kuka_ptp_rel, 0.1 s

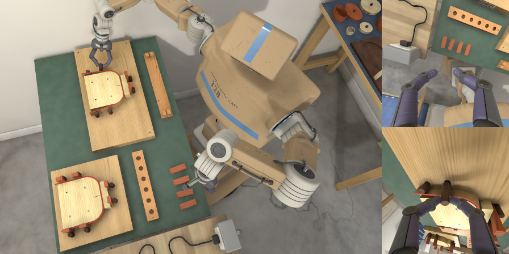R joints 94 87 -108 79 -55 15 -62, 364 -593 95, 36 17 -92, -81 55 -22, 13, tips 0 -16 145, 0 14 146. L joints 134 22 -106 101 -84 40 -104, 360 189 333, 0 0 -100, 0 -100 0, 32, tips 0 24 146, 0 -24 147. Torso joints 566. Base. Camera 565 298 1327, -27 -27 -92, -80 59 6

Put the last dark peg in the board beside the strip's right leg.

R: PTP_REL {A1 -0.17, A2 0.08, A3 -0.05, A4 0.34, A5 0.29, A6 -0.15, A7 0.23}
R: GRIP(0.1)
L: GRIP(32.3)
